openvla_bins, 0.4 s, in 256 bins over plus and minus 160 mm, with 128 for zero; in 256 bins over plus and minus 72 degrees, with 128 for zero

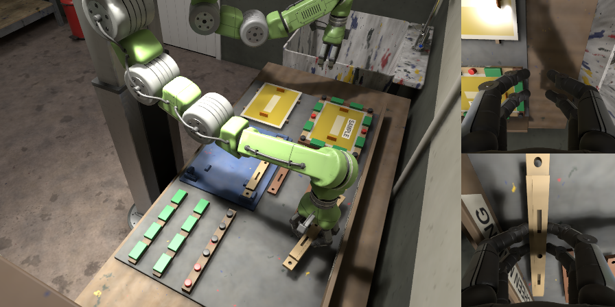R 205 205 846, 0 69 72, -78 -45 43, 20, tips 19 -18 146, 18 18 146, -18 17 146, -18 -19 146. L 363 -343 1243, 0 69 72, 45 -64 61, 24, tips 18 20 146, 18 -20 147, -18 -20 147, -18 20 147. Base. Camera 813, 0 -69 -72

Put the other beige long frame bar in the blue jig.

90 89 151 128 125 126 10 128 128 128 128 128 128 128 128 128 128 128 128 128 128 128 128 128 128 49 128 128 128 128 128 128 128 128 128 128 128 128 128 128 128
